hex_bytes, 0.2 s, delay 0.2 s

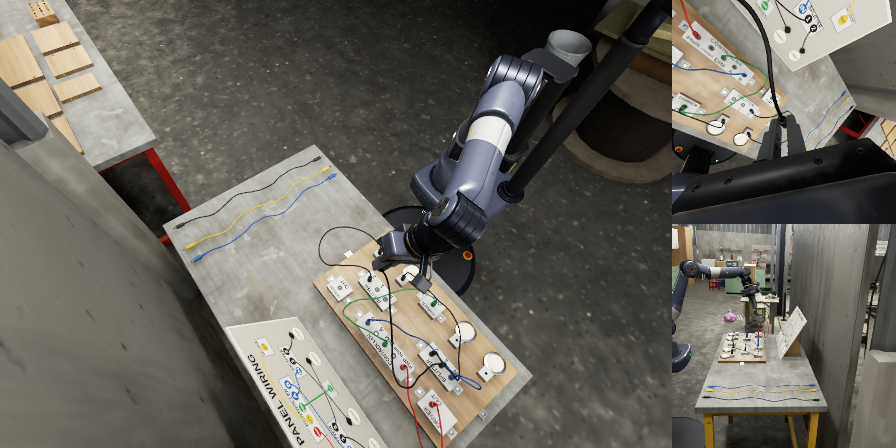R 114 673 289, -42 91 4, -90 -41 -14, 11. Base. Camera 1008, 2 87 50, 100 -3 0

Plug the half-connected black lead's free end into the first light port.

9105737627FC8F7A05FFF800800800
